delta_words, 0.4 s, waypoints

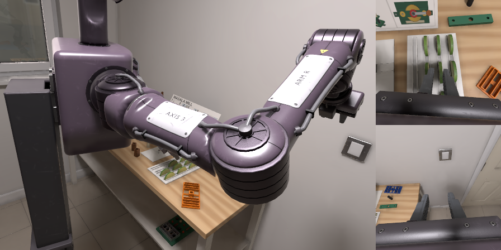R 425 193 602, 55 62 56, 71 0 -70, 37. L 4 633 1035, 44 83 33, 57 2 -82, 17. Base. Camera 721, 4 40 92, 99 -10 0

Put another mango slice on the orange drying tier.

R away 1 L left 12 down 19 away 27 tipaway 2 ccw 8 tipright 4 B500500500
